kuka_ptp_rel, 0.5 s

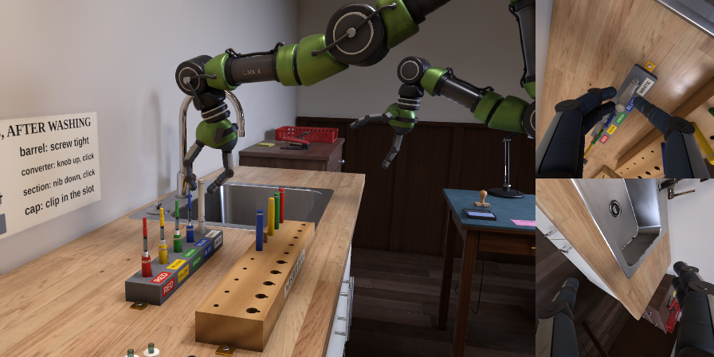R joints 20 -22 137 0 -109 2, 393 -339 201, 67 -27 -70, 64 -27 72, 126, tips 0 -75 146, 12 74 147, -12 74 147. L joints -9 50 34 14 -104 38, 719 119 146, 24 13 -96, -85 -45 -27, 23, tips 0 20 145, 12 -20 147, -12 -19 147. Torso joints 830. Base. Camera 306 1034 365, 27 -94 -20, -96 -28 2

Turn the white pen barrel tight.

L: PTP_REL {A1 0.01, A2 -1.77, A3 3.55, A4 4.08, A5 23.04, A6 58.76}
L: GRIP(22.3)
